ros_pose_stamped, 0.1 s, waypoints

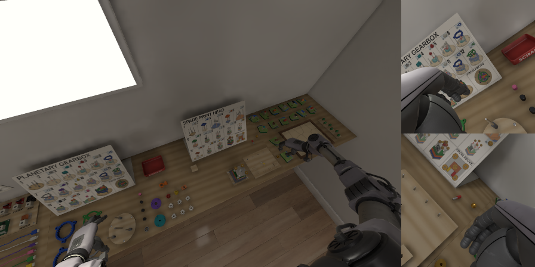R 314 -683 72, 0 0 -100, 98 18 0, 26, tips 15 27 124, 22 67 125, 5 67 125, -11 40 66, -27 38 59. L 369 320 220, 0 0 -100, -100 0 0, 96, tips 15 12 123, 26 -105 124, 5 -106 125, -16 -106 122, -40 -102 103. Base. Head -28 58. Camera 221 -32 910, 47 -25 -85, -47 -88 0
right_pose: {position: {x: 0.3141, y: -0.6829, z: 0.0722}, orientation: {x: -0.641, y: -0.767, z: -0.001, w: 0.002}}
right_gripper: {position: 0.0259}
right_thumb: {thumb_x: 0.0147, thumb_y: 0.0265, thumb_z: 0.1243}
right_index: {index_x: 0.0223, index_y: 0.0674, index_z: 0.1250}
right_middle: {middle_x: 0.0050, middle_y: 0.0674, middle_z: 0.1252}
right_ring: {ring_x: -0.0113, ring_y: 0.0402, ring_z: 0.0656}
right_little: {little_x: -0.0271, little_y: 0.0379, little_z: 0.0590}
left_pose: {position: {x: 0.3693, y: 0.3195, z: 0.2199}, orientation: {x: -0.707, y: 0.707, z: 0.000, w: 0.000}}
left_gripper: {position: 0.0960}
left_thumb: {thumb_x: 0.0150, thumb_y: 0.0120, thumb_z: 0.1231}
left_index: {index_x: 0.0259, index_y: -0.1054, index_z: 0.1244}
left_middle: {middle_x: 0.0050, middle_y: -0.1062, middle_z: 0.1253}
left_ring: {ring_x: -0.0161, ring_y: -0.1063, ring_z: 0.1217}
left_little: {little_x: -0.0397, little_y: -0.1020, little_z: 0.1032}
base: {forward: 0.0000, left: 0.0000, turn_left: 0.000}
head: {pan: -0.488, tilt: 1.013}

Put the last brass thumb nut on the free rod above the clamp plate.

right_pose: {position: {x: 0.3151, y: -0.6811, z: 0.0653}, orientation: {x: -0.641, y: -0.767, z: -0.001, w: 0.002}}
right_gripper: {position: 0.0254}
right_thumb: {thumb_x: 0.0148, thumb_y: 0.0265, thumb_z: 0.1243}
right_index: {index_x: 0.0221, index_y: 0.0675, index_z: 0.1249}
right_middle: {middle_x: 0.0050, middle_y: 0.0670, middle_z: 0.1252}
right_ring: {ring_x: -0.0115, ring_y: 0.0401, ring_z: 0.0651}
right_little: {little_x: -0.0274, little_y: 0.0379, little_z: 0.0585}
base: {forward: 0.0002, left: -0.0002, turn_left: 0.001}
head: {pan: -0.482, tilt: 1.014}
